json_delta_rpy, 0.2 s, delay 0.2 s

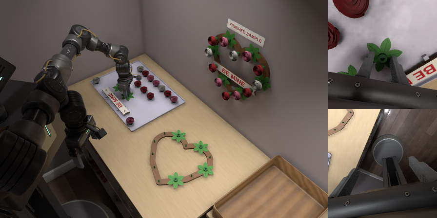R 316 22 418, 0 0 -100, 0 -100 0, 110. L 192 705 22, 0 0 -100, -9 -100 0, 35. Base. Camera 700 -454 1190, -16 67 -72, 98 22 -2

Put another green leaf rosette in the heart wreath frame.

{"left": {"position": {"x": -0.1, "y": -0.9, "z": -0.6}, "rotation": {"roll": 0.0, "pitch": 0.1, "yaw": 0.5}, "grip": 0.00}}
